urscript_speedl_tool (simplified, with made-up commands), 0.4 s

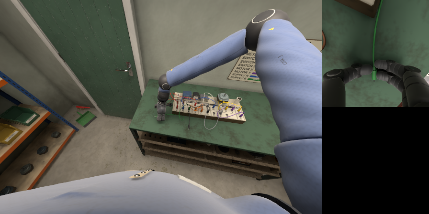R -15 751 486, -12 99 -3, 15 -1 -99, 5, tips 0 -18 158, 15 7 159, -15 13 160. Base. Camera 753, 0 79 62, 100 0 0

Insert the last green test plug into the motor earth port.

speedl(in_tool([0.000, 0.000, 0.000, 0.00, 0.00, 0.00]), a=5)
rq_move(250)
set_thumb([0.000, 0.009, -0.002])
set_index([0.000, 0.003, 0.000])
set_middle([0.000, -0.003, 0.000])
set_base([0.000, 0.000, 0.000])
